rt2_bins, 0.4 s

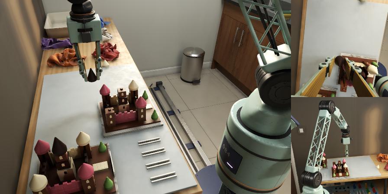R 639 -375 965, 2 -1 -100, -100 0 -2, 39. Base. Camera 646 480 1454, -23 -77 -60, -96 28 0

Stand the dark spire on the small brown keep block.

0 71 183 148 128 128 128 202 128 128 128
